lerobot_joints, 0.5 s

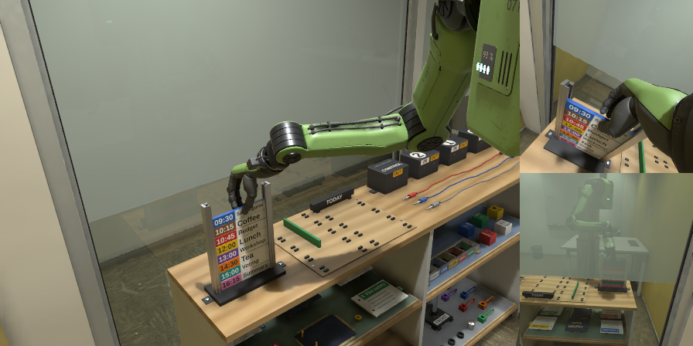R joints -9 38 107 -69 74, 451 -419 209, 21 1 -98, 56 -82 11, 14, tips 15 32 124, 24 61 125, 7 62 125, -10 40 64. Torso joints 880. Base. Camera 402 494 698, 0 -91 -41, -100 3 -7
{"j1.pos": -8.9, "j2.pos": 37.5, "j3.pos": 106.8, "j4.pos": -69.5, "j5.pos": 74.5, "grip.pos": 15, "thumb_x.pos": 15.2, "thumb_y.pos": 32.2, "thumb_z.pos": 123.9, "index_x.pos": 23.9, "index_y.pos": 61.3, "index_z.pos": 124.9, "middle_x.pos": 6.6, "middle_y.pos": 61.6, "middle_z.pos": 125.1, "ring_x.pos": -9.9, "ring_y.pos": 39.6, "ring_z.pos": 64.4, "t1.pos": 880.2, "forward.pos": 0.0, "left.pos": 0.0, "turn_left.pos": 0.0}

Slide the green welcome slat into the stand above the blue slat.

{"j1.pos": -9.5, "j2.pos": 39.7, "j3.pos": 110.8, "j4.pos": -72.6, "j5.pos": 75.8, "grip.pos": 15, "thumb_x.pos": 15.2, "thumb_y.pos": 31.9, "thumb_z.pos": 124.0, "index_x.pos": 23.9, "index_y.pos": 61.4, "index_z.pos": 124.9, "middle_x.pos": 6.5, "middle_y.pos": 61.1, "middle_z.pos": 125.1, "ring_x.pos": -9.9, "ring_y.pos": 40.0, "ring_z.pos": 65.6, "t1.pos": 880.2, "forward.pos": 0.2, "left.pos": 0.0, "turn_left.pos": 0.0}
